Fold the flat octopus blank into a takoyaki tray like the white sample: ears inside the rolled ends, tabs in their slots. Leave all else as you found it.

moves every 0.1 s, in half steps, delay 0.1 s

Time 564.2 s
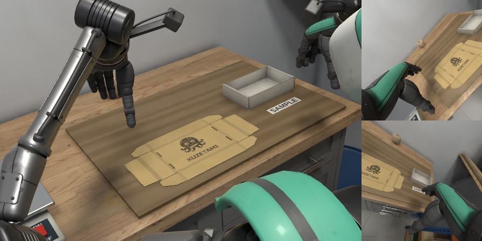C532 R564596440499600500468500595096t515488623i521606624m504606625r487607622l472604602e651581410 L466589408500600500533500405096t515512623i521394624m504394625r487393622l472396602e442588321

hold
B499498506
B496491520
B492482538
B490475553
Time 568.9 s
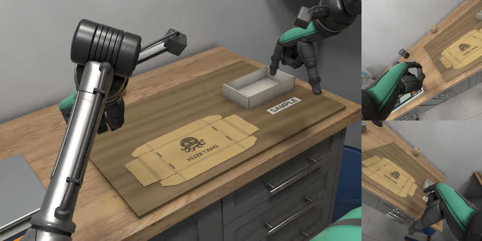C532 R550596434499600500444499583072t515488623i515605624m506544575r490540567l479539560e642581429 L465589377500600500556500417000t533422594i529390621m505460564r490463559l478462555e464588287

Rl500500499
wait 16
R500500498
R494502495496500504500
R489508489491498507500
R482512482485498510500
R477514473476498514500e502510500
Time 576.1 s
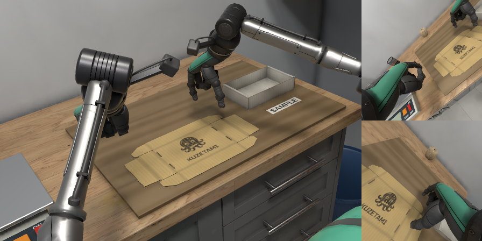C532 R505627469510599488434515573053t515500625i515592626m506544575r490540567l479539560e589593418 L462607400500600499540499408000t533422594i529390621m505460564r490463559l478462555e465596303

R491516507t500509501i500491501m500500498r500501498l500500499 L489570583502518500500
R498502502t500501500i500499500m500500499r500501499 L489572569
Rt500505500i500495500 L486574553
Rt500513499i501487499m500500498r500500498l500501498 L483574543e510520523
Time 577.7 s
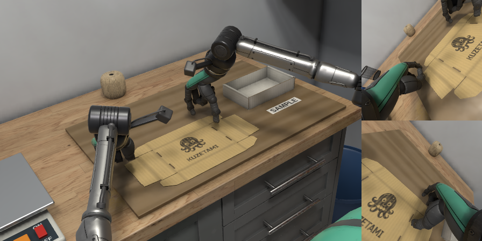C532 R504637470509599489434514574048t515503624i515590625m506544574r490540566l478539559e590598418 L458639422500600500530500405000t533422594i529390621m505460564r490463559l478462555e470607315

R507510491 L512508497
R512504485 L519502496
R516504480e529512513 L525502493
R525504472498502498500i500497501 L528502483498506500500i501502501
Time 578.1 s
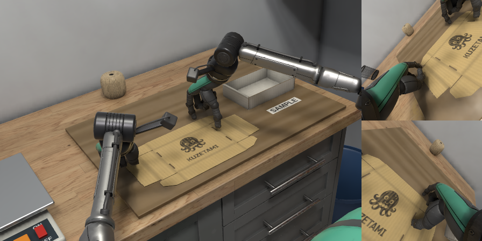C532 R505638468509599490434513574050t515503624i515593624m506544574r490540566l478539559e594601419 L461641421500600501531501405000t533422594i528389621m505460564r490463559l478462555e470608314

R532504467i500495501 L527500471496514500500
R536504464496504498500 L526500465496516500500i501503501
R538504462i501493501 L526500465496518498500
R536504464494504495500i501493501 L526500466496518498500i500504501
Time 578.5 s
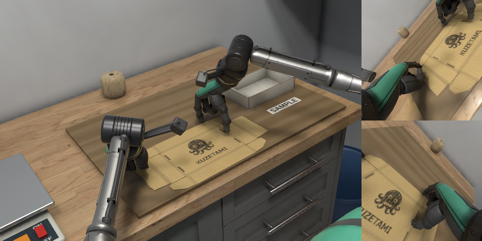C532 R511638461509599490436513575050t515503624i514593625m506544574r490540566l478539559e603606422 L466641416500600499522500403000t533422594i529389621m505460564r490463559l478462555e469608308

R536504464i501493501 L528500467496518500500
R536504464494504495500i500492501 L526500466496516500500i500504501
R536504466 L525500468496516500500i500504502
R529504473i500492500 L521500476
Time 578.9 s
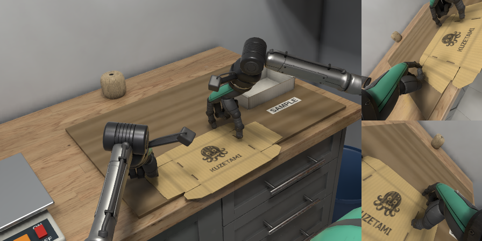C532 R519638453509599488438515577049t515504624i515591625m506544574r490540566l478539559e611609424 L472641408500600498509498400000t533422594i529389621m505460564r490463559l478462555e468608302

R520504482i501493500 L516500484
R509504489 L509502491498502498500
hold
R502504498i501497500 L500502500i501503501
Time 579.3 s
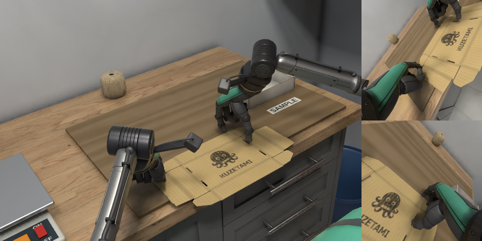C532 R522638451510599488438516577047t515503624i515588625m506544574r490540566l478539559e613610424 L474641406500600498507498400000t533422594i528390622m505460564r490463559l478462555e467608300

hold
R500504500 L498500500
R498502504i500498500 L494496501
R493500507 L490490503
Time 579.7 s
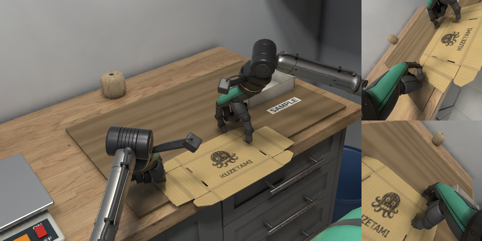C532 R522638451510599487438516577047t515504624i515587625m506544574r490540566l478539559e613610424 L474640406501600497507497400000t533422594i529391622m505460564r490463559l478462555e467607300

R489494505498500498500 L492476503i500502500
R484488498t500501499i500501498 L502468500498502500500i500499499
R479490492492502499500t500503499i500502500 L527474493496516502500i500497499
R477498492486504499500t500508500i500496500m500500499r500500499l501500499 L552488485494530503500e497490506
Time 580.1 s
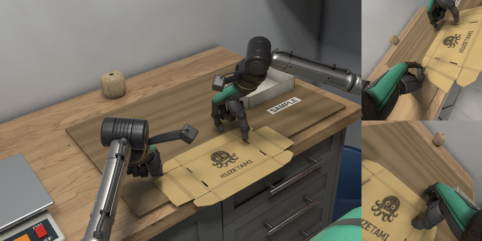C532 R518637451511598484439519577045t515505623i515586624m506544574r490540566l478539559e609608423 L475636405500600495502495400000t533422594i529392622m505460564r490463559l478462555e467606302

R475502491484504496500t500501497i500500496m500499500r499500500l501500500 L566496483492538503500
R473504489484502496500t500503499i500498500m500500499 L568496483490538501500i499500500
R473504489484502498500t501513500i501488499m500500498r500500498l500500499 L570496485490538501500
R473504489484504498500t500499497i500498492m500500501r501500500l500499500 L568496487490538501500
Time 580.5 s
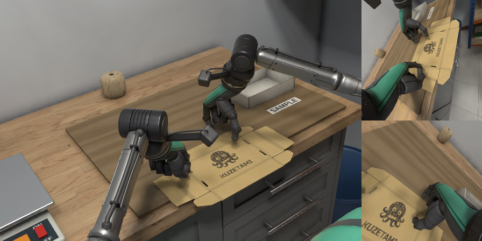C532 R513637449513595472441530575035t515512623i515581623m506544573r490540566l479539559e601606421 L489635402496599489475489404000t533422594i529390621m505460564r490463559l478462555e467605304

R473504489484504498500t500497493i500502492m500500501l500500501 L570498489490540501500
R475504489486502499500t499494493i499506494r500500501l500500501 L568500489492536501500
R485502494492502499500t500501498i500501500 L554512486494524501500
Rt500508499i500493498m500500498r499500498l500500498 L536522482
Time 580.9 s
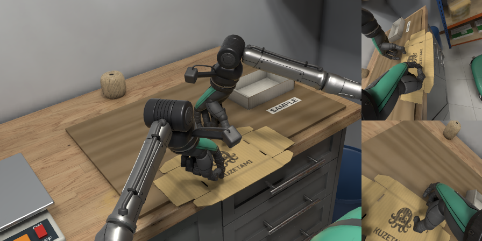C532 R508638446513592463443538573036t515511617i515582615m506543574r490540566l479539560e594604418 L503636398491598485452482414000t533422594i528390621m505460564r490463559l478462555e468606310

Rt499501497i500501499m500500501r499500500l501500500 L518526486
R502498496t500498497m500500501r500500501 L505520492
R507500489t500496498r500500501l500500501 L500512498
R512502481
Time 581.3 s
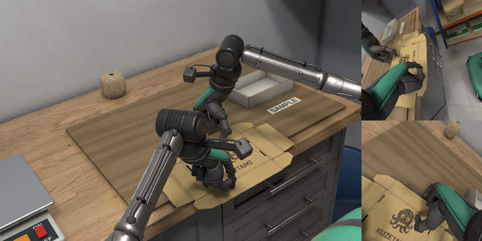C532 R509638445513592463443538573037t515511614i515583614m506543574r490540566l479539560e595605419 L504640397491598485452482414000t533422594i528390621m505460564r490463559l478462555e469608308

R516502480
R514500479e519506506 L500494500
R509500487 L498478504
L495462514
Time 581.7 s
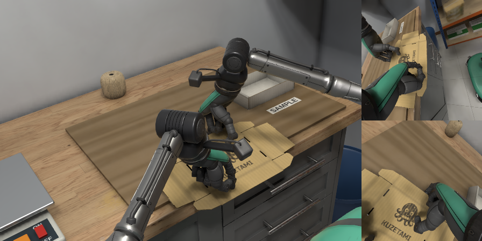C532 R511638442513592463443537573037t515511613i515583614m506543574r490540566l478539560e599607420 L504638397491598485453482414000t533422594i528390621m505460564r490463559l478462555e469607308

L482464540
L471474567
L468492575
R500500500 L473506564
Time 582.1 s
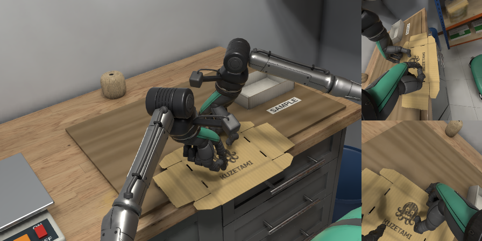C532 R511638442513592463443537573037t515511613i515583614m506543574r490540566l478539560e599607420 L499633409492598484453482414000t533422594i528390621m505460564r490463559l478462555e471605319

L484518539
L493526513
L498532502
L500530498
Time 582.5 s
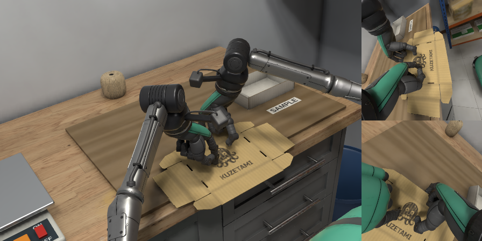C532 R511639441513592463443538573038t515511613i515584614m506543574r490540566l478539560e599607420 L497637414492599485452483414000t533422594i529390621m505460564r490463559l478462555e473607322

R502492498i500499500 L500524498
R502484496
R505478490504500502500i500496500 L500518500i501500500
R510478485508500505500i500495499
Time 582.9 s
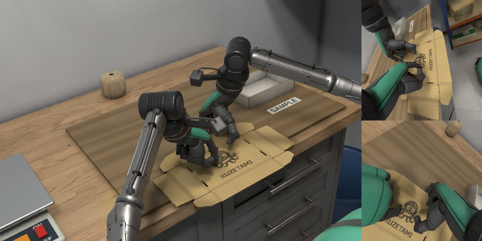C532 R512636440512593464443536574039t515511613i514587615m506543574r490540566l478539560e599607420 L497638414493599488452486413000t533422594i529391621m505460564r490463559l478462555e472608321

R514482479511498509500 Li500499500
R519488474513498511500i501493499
R521498472515500514500 Li500498500
R519504472517500514500i502492498
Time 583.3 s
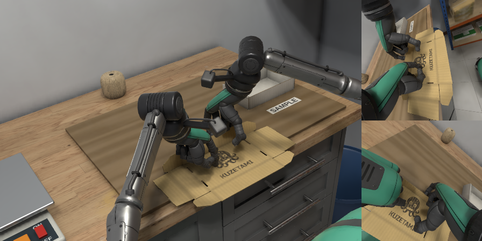C532 R515634435506596473440525576039t515511613i514586615m506543574r490540566l478539560e607611422 L497638414493599488452486413000t533422594i529391622m505460564r490463559l478462555e472608321

R517512476517500512500
R516518478515500512500i501493499 Li500497499
R512520483511498509500
R507514491507498507500i501494500 Li499497498
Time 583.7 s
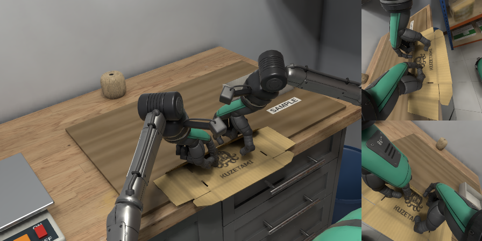C532 R518636431497599484439510578037t515511613i515583614m506543574r490540566l478539560e615616422 L497638414493599488452486413000t533422594i529391622m505460564r490463559l478462555e472608321

R497494506506500505500 Li499496498
R490478517508500505500t500502497i500496500 Li499497498
R492468515513500509500t500504500i500497500m500500499
R502468504517500514500t500505500i500497499m500500497r500500498l501500498 Li500497499
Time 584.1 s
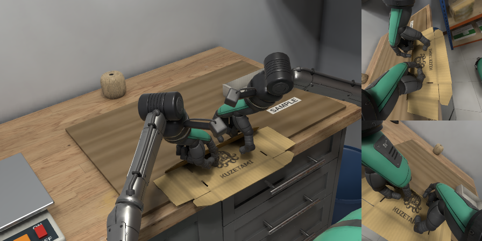C532 R517632433492599491438502578034t515513612i515580614m506544574r490540566l478539560e616615422 L497638414493599487452486413000t533422594i529390621m505460564r490463559l478462555e473608321

R506480501511500509500t500504500i500497498r500500497l501500497 Li500499500
R502494502t500504499i500497498m500500497r500500497
R498502504500500500500t500497498i500504499m500500502r500500502l500500502
R498502502m500500503r500500502l500500502
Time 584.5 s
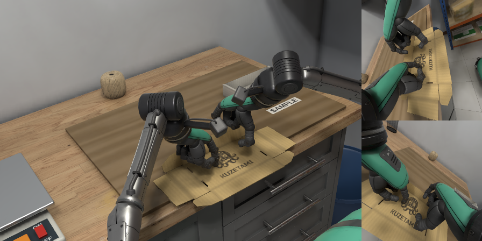C532 R517630433487599496438495578029t515516611i515577612m506543572r490540564l479539558e618615423 L497638414493599487452486413000t533422594i529390621m505460564r490463559l478462555e473608321

Rr500500502l500500502
Rt500499499i500501499
R507508491504500502500t500502500i500498500 Li499499500
R519518470507500507500t500505499i500495499m500500498r500501498l500500498e530512499
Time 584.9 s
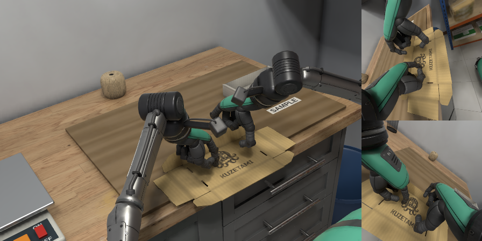C532 R518631431486599498438493578032t515514610i516580611m506544574r490540566l479539559e619616422 L497638414493599487452486413000t533422594i529391621m505460564r490463559l478462555e473608321

R527524455511500509500t500502500i500498500m501500500r500501500l501500500 Le498494504
R529526451511500509500t500504500i500496499m500500498r500500499l500500499
R527526451511500509500t500498501i500502500m500500501r500500501l500500501 Li500498500
R527526451511500509500t501503500i501497499m500500499r500500499l500500499
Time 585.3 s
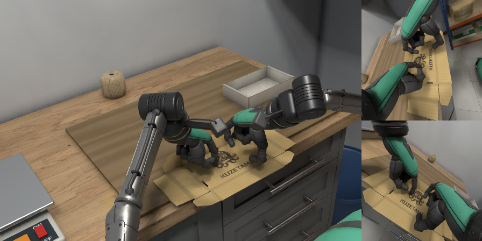C532 R523635422480598506439483577028t515517610i516577611m506544573r490541565l478539559e627620421 L497638414493599487452486413000t533422594i528391621m505460564r490463559l478462555e472607321

R524534458509500507500t501509498i501491497m500500497r500500497l501501498
R519544472t501513497i502487496
R509542487t501511494i502490494m500500497r500500497l501501498 Li500498499
R500532502t500491499i499510500m500500504r500500502l500500502
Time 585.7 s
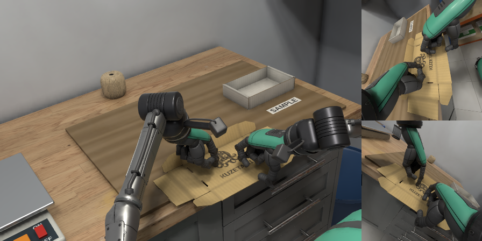C532 R527643415476597510440477577011t516528607i518565606m506544570r490541562l479540556e632625418 L497638414493599487452486413000t533422594i529390622m505460564r490463559l478462555e472607321

R493518513t499486500r500499503l500500502
R488510521t498485501
R483502524t500493500r500500502l500499501
R485500527t500499500e493490505
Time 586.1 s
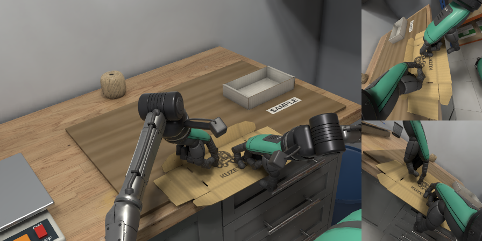C532 R525645418477597510440477577032t515514608i516577607m506544574r490540565l479540559e631625418 L497638414493599487452486413000t533422594i529390621m505460564r490463559l478462555e472607321

R488496519t501502499i500502500l500499501
R493488511
R495480506t500502499
R493472507i500499500
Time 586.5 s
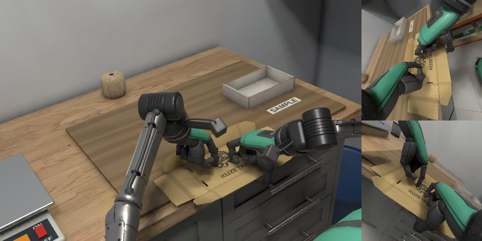C532 R524643421477597510440477577031t516515607i516579607m506544574r490540566l479539559e630623419 L497638414493599487452486413000t533422594i529390621m505460564r490463559l478462555e472607321

R489470511
R486472515
R484476518
R482482522 Li500502501
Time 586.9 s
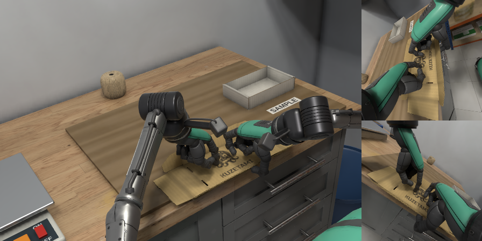C532 R521638423477597510440477577031t515515607i516578607m506544574r490540566l479539559e628622420 L497638414493599487452486413000t533422594i529387620m505460564r490463559l478462555e472607321

R479488524t502502499
R479496526 Li500504502
R481502524 Li500505502
R484508522 L500514498
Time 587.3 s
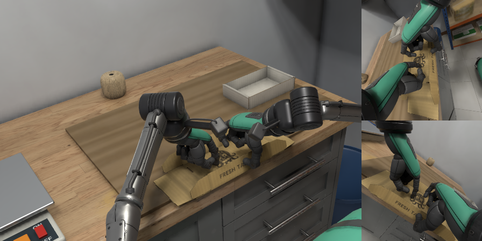C532 R518636427477597510440477577030t517515607i516578607m506544574r490540566l479539559e625621421 L497639414493599487452485413000t533422594i528386620m505460564r490463559l478462555e472607321

R488512519
R491512513t499501499 Li501506503
R502498504 Li501507503
R519474496e513486509
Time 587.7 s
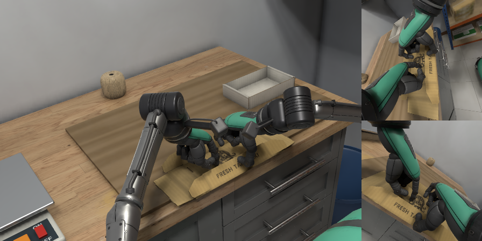C532 R517637429477597510440478577029t517516607i516578607m506544574r490540566l479539559e624621421 L497639414493599487453485413000t533422594i528386620m505460564r490463559l478462555e472607321

R525462511502502502500t499500499 Li501506502
R522460541508504505500 Li501506502
R519466568509504507500t499499500 L500514496494500503500i501507503
R521470587509504507500 Li500509503
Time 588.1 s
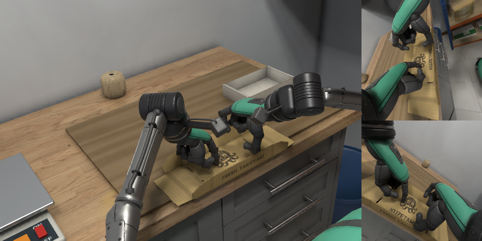C532 R521629436474595515442472577029t516517606i516578607m506544574r490540566l479539559e629617423 L497639414493599487453486413000t533422594i529387620m505460564r490463559l478462555e472607321

R524472595509502507500 Li500510503
R524472595509502507500
R519480570507502507500t500499500 Li500510503
R509490533 Li500511503
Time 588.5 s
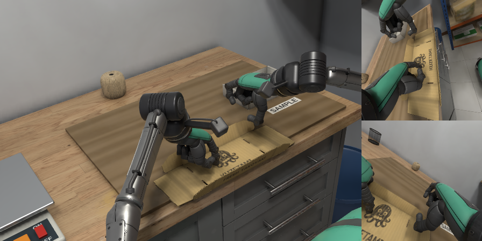C532 R526623455469593521445465576029t516516607i516578607m506544574r490540566l479539559e636614424 L497638415493599488453486413000t533422594i529388620m505460564r490463559l478462555e472607321

hold
Li500511504
hold
Li500512504
hold
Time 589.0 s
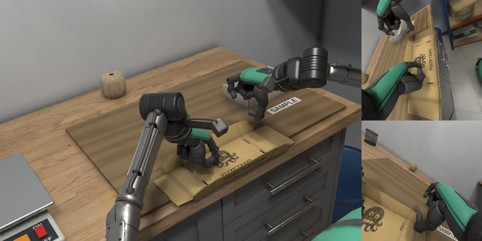C532 R526623456469593521445464576030t516516607i516578607m506544574r490540566l479539559e636614424 L497638415493599488453486413000t533422594i529388621m505460564r490463559l478462555e472607321

R498502500 Li500513504
hold
Li500513504
R498500500
Li500513504
Li500513504
hold
Rt500499501i500502501 Li500511503
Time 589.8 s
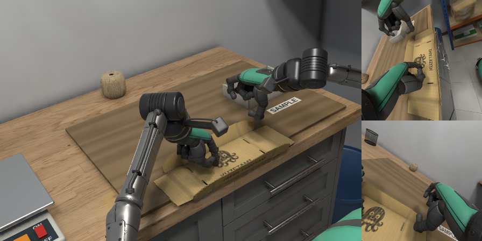C532 R526623455469593521445464576030t516516607i516578607m506544574r490540566l479539559e636614424 L497638414493599488453486413000t533422594i529392622m505460564r490463559l478462555e472607321

Rt501493507i499511504m499502509r500500503
Rt502479512i501529506m498518529r499505523l501498509 Li499508502
Rt501464508i504542501m498558539r496535545l498514537
Rt498458493i506537495m499579522r494571540l493554542 Li499506502
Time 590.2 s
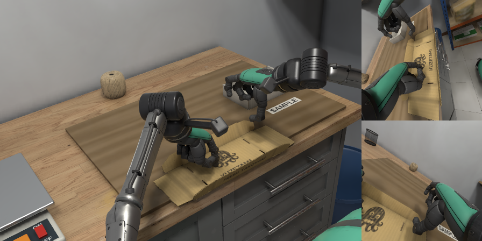C532 R526623455469593521445464576078t517494619i517609614m504565607r489547594l479538576e636614424 L497638414494599488453486413000t533422594i529394622m505460564r490463559l478462555e472607321

Ri504520493m500561503r495583511l489584512 Li499505502
Rt498485489i502508496r502554492l491565490
Rm500511495l498532480 Li499505501
Rt500498497r503506496l501509490
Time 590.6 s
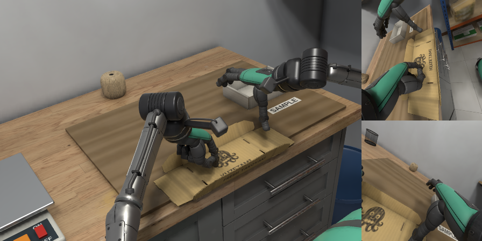C532 R526623455469593521445464576096t515464607i521630607m504627610r487628606l468621589e636614424 L497638414493599488453486413000t533422594i529393623m505460564r490463559l478462555e472607321

R495500510l501505494 Li499504501
R489500531e489490505
R481500548e483488506 Li499503501
R480502556
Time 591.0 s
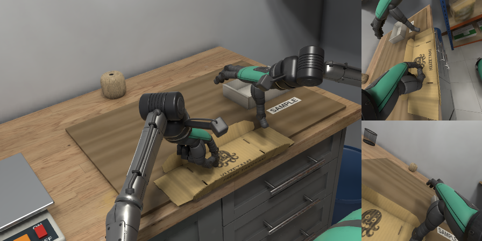C532 R524623461469593521445464576096t515464606i521630607m504630608r488630605l469625583e634613424 L497638414493599488452486413000t533422594i529393622m505460564r490463559l478462555e472607321

R475504562 Li499503501
R468508579 Li499502501
R465516583
R471532567
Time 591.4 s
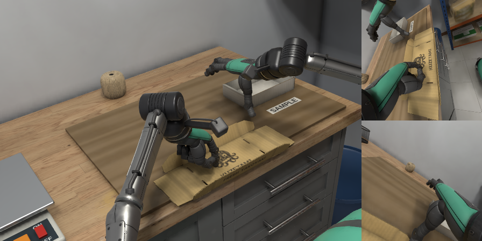C532 R518625475469593521445465576096t515464606i521630607m504630608r488630605l469625583e626611425 L497638414493599488452486413000t533422594i529392622m505460564r490463559l478462555e472607321

R480542540 Li499501501
R489544511
R499536488 Li499500500
R515518471e528510497
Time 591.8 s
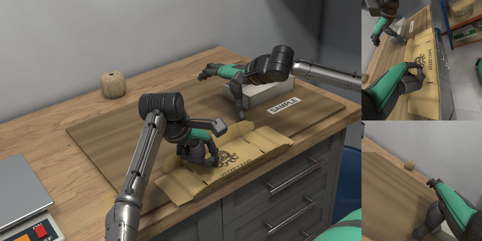C532 R516633478469593521445464576096t515464606i521630607m504630608r488630605l469625583e623614424 L497638414493599488452486413000t533422594i529392622m505460564r490463559l478462555e472607321

R524502460e538504500 Li499500500
R519490452 Li499500500
R503488448
R481488452 Li499499500
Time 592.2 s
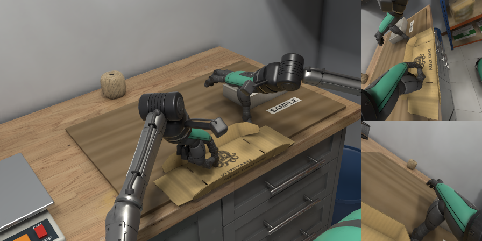C532 R519631469469592522446464576096t515464606i521630607m504630608r488630605l469625583e629615424 L497638414493599488452486413000t533422594i529392622m505460564r490463559l478462555e472607321

R464496460t501499500
R456502475
R457506489 Li499499499
R460508502t501499499 Li499499499
